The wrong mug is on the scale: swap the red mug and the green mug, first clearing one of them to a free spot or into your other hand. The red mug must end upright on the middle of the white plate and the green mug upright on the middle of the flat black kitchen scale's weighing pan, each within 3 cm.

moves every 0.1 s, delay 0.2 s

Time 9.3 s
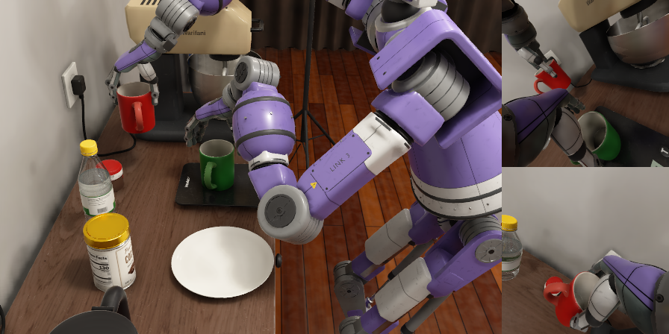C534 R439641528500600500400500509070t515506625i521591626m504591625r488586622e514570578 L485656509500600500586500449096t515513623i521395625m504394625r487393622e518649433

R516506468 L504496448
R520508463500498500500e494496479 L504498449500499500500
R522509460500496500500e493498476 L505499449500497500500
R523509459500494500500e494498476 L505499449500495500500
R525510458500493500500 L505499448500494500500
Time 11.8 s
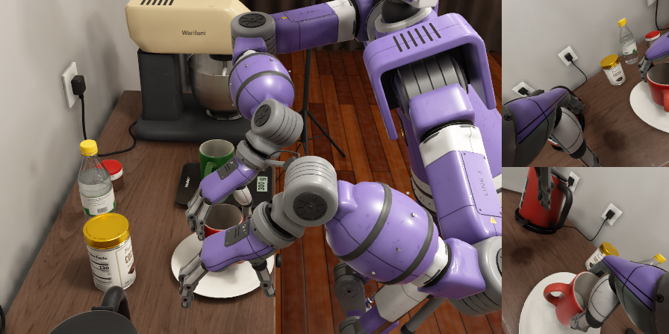C534 R490666446500600500404500471070t515506624i522591626m505591625r488586622e505606528 L493650392500600500600500495096t515512623i521395624m504394625r487393622e582637383

R500515501e503521502
R500512501t502528497i498482500m500490500e503516502
R501507500t501510500i499494500m500497500e502512502
R501502500t500499500i500501500m500501500r500501500e502509501
Rt500499500r500502500
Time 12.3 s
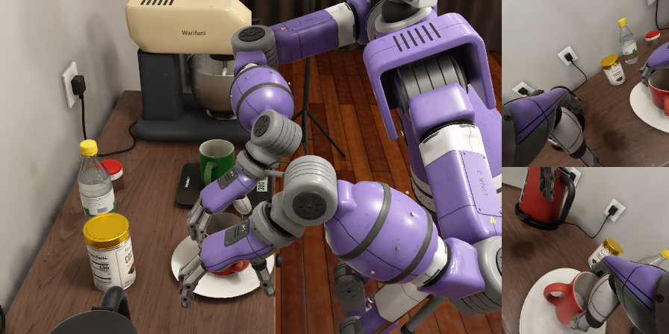C534 R490672446500600500404500471071t515506625i521591626m504592626r488586622e506615529 L493650392500600500600500495096t515512623i521395624m504394625r487393622e582637383

R500501500t500499500i500502500m501502500r500503500
Rt500499500i500502500m500502500r500503500
Rt500494500i500506500m500506500r500507500
R500499500t500487499i500507500m500510500r500513500
R500492500t500485499i500506500m500511500r500516500e500501501
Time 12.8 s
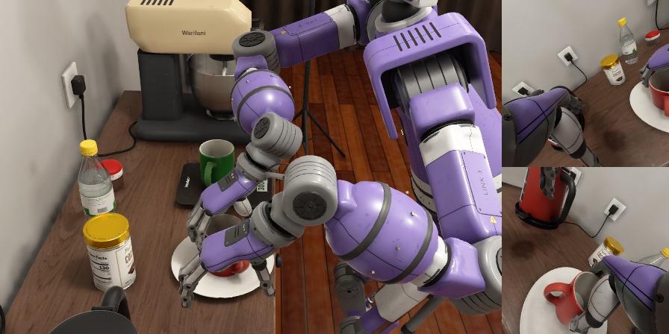C534 R490673446500600500404500471077t515503624i522595626m505595625r488590622e507617529 L493651392500600500600500495096t515512623i521395624m504394625r487393622e582637383

R500482500i500506499e499498502
R498471503e496489504
R495462508m499501500e494481508
R489464519t500501500
R481471531i499501500
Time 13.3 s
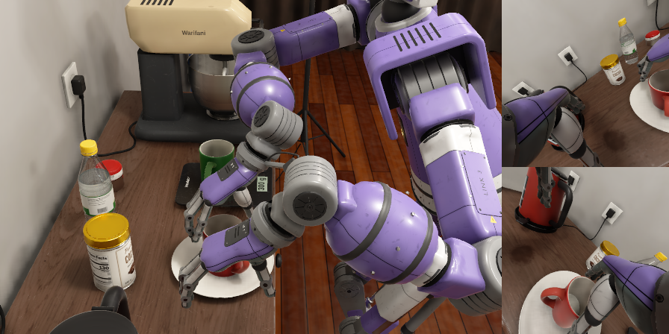C534 R489663447500600500404500471096t515487623i522605625m505606626r487606622e505612531 L493651392500600500600500495096t515512623i521395624m504394625r487393622e582637383

R477480537
R477484537
R481488531
R484491526
R491495515
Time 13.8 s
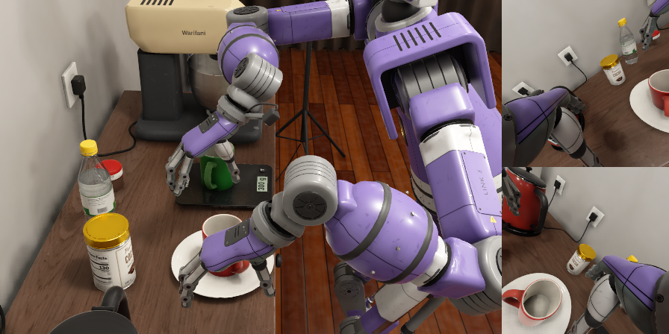C534 R479650464500600500404500471096t515488623i521604625m504607626r487607622e503606549 L493651392500600500600500495096t515512623i521395624m504394625r487393622e582637383

R497498505
hold
hold
hold
hold
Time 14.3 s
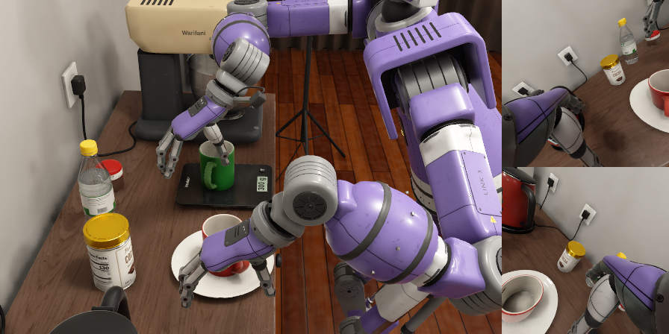C534 R476648470500600500404500471096t515488623i521604625m504607626r487607622e503605553 L493651392500600500600500495096t515512623i521395624m504394625r487393622e582637383

hold
R500500500
hold
hold
hold
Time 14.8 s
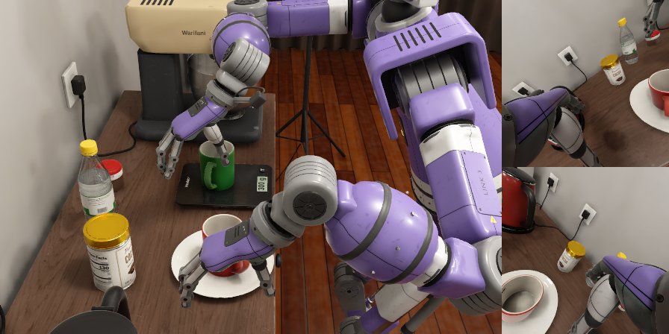C534 R476648470500600500404500471096t515488623i521604625m504607626r487607622e503605553 L493651392500600500600500495096t515512623i521395624m504394625r487393622e582637383

hold
hold
hold
hold
hold
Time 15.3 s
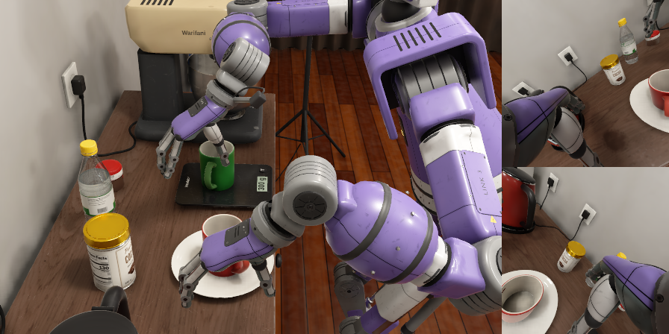C534 R476648470500600500404500471096t515488623i521604625m504607626r487607622e503605553 L493650392500600500600500495096t515512623i521395624m504394625r487393622e582637383

done
